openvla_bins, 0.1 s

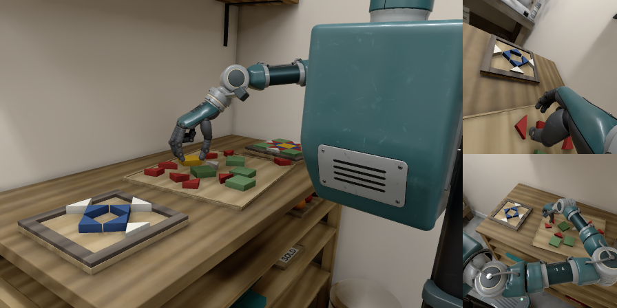R -101 4 885, -8 97 24, -92 2 -38, 37, tips 15 21 125, 23 73 125, 6 73 126, -10 40 66, -22 39 59. Base. Camera 330, 5 -96 -26

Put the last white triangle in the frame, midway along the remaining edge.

133 125 149 128 149 134 98 128 128 128 128 128 128 128 128 128 128 128 128 128 128 128 128 128 128
